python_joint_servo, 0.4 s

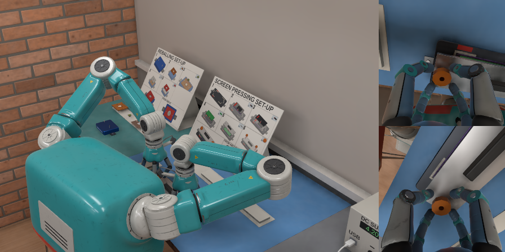R joints 95 53 -64 141 -76 90 -51, 270 -137 53, 0 0 -100, 94 -33 0, 41, tips 0 -27 123, 27 0 123, 0 27 123, -27 0 123. L joints 125 42 -94 124 -66 66 53, 312 57 59, 0 0 -100, 71 -71 0, 40, tips 0 27 123, 27 0 123, 0 -26 123, -27 0 123. Torso joints 293. Base. Camera -498 -955 938, 62 63 -47, 71 -71 -3
right.servo_j([1.650, 0.919, -1.113, 2.464, -1.326, 1.575, -0.896])
right.gripper.move(0.041)
right.move_thumb(0.000, -0.027, 0.123)
right.move_index(0.027, 0.000, 0.123)
right.move_middle(0.000, 0.027, 0.123)
right.move_ring(-0.027, 0.000, 0.123)
left.servo_j([2.175, 0.739, -1.646, 2.160, -1.151, 1.145, 0.929])
left.gripper.move(0.040)
left.move_thumb(0.000, 0.027, 0.123)
left.move_index(0.027, 0.000, 0.123)
left.move_middle(0.000, -0.026, 0.123)
left.move_ring(-0.027, 0.000, 0.123)
torso.move(0.293)
base.move(0.000, 0.000, 0.000)

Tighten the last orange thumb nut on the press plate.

right.servo_j([1.583, 0.884, -1.031, 2.457, -1.330, 1.652, -1.842])
right.move_ring(-0.027, 0.000, 0.124)
left.servo_j([2.317, 0.723, -1.785, 2.158, -1.055, 1.022, 1.789])
left.move_thumb(0.000, 0.026, 0.123)
left.move_middle(0.000, -0.027, 0.123)
torso.move(0.291)
